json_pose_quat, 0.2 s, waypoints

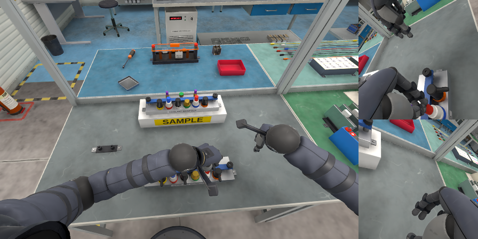R 479 -238 151, 0 0 -100, 92 -38 0, 30, tips 15 24 124, 23 69 125, 6 70 125, -10 40 66, -21 39 60. L 379 -65 111, 3 -3 -100, -67 74 -4, 0, tips 14 -42 124, 23 -50 125, 6 -50 124, -10 -41 60, -21 -40 55. Base. Camera 123 11 695, 62 8 -78, 14 -99 0
{"right": {"position": [0.479, -0.238, 0.151], "rotation": [0.001, 0.831, 0.557, 0.000], "gripper": 0.030, "thumb": [0.015, 0.024, 0.124], "index": [0.023, 0.069, 0.125], "middle": [0.006, 0.070, 0.125], "ring": [-0.010, 0.040, 0.066], "little": [-0.021, 0.039, 0.060]}, "left": {"position": [0.379, -0.065, 0.111], "rotation": [0.008, -0.360, 0.933, -0.018], "gripper": 0.000, "thumb": [0.014, -0.042, 0.124], "index": [0.023, -0.050, 0.125], "middle": [0.006, -0.050, 0.124], "ring": [-0.010, -0.041, 0.060], "little": [-0.021, -0.040, 0.055]}, "base": [0.000, 0.000, 0.000]}

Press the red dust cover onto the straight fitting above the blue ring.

{"right": {"position": [0.480, -0.238, 0.151], "rotation": [0.000, 0.835, 0.551, -0.002], "index": [0.024, 0.070, 0.125], "ring": [-0.010, 0.040, 0.065], "little": [-0.021, 0.039, 0.058]}, "left": {"position": [0.379, -0.061, 0.093], "rotation": [0.006, -0.361, 0.932, -0.015], "thumb": [0.016, -0.052, 0.120], "index": [0.022, -0.046, 0.123], "middle": [0.005, -0.046, 0.123], "ring": [-0.011, -0.042, 0.058], "little": [-0.021, -0.041, 0.054]}}
